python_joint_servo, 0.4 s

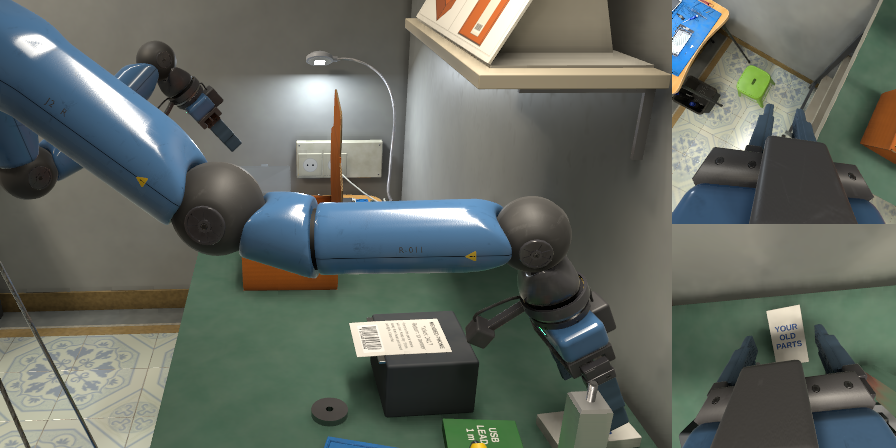R joints 32 46 50 8 -71 -19, 686 -561 61, 43 -11 -90, -25 -97 -1, 84. L joints 22 5 121 14 -90 -19, 542 347 120, 62 0 -78, -1 -100 0, 30. Torso joints 651. Base. Camera 148 -1030 542, 39 83 -40, 91 -42 1
right.servo_j([0.563, 0.796, 0.870, 0.147, -1.236, -0.324])
right.gripper.move(0.084)
left.servo_j([0.389, 0.094, 2.108, 0.242, -1.568, -0.324])
left.gripper.move(0.030)
torso.move(0.651)
base.move(0.000, 0.000, 0.000)

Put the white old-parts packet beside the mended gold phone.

right.servo_j([0.559, 0.840, 0.662, 0.156, -1.070, -0.347])
right.gripper.move(0.070)
left.servo_j([0.390, 0.093, 2.109, 0.243, -1.569, -0.325])
